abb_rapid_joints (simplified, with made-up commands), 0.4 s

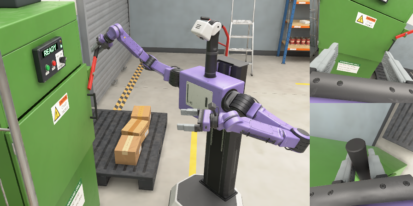R joints 100 95 127 93 11 123 41, 383 -704 1170, 44 -62 -65, -81 4 -58, 30. L joints 140 111 56 143 112 33 -28, 431 201 1077, 64 -77 -7, -75 -64 16, 94. Torso joints 632. Camera 1189 1036 1710, -53 -72 -44, -80 60 -1
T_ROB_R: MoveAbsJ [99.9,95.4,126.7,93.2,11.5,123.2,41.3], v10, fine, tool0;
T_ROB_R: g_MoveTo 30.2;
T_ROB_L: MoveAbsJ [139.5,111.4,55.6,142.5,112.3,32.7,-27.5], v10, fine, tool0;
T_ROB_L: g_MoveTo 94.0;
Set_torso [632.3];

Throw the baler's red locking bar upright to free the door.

T_ROB_R: MoveAbsJ [101.7,82.6,127.4,92.1,-14.7,138.3,16.6], v150, fine, tool0;
T_ROB_R: g_MoveTo 0.0;
T_ROB_L: MoveAbsJ [139.7,111.7,55.3,142.3,112.7,32.9,-28.3], v10, fine, tool0;
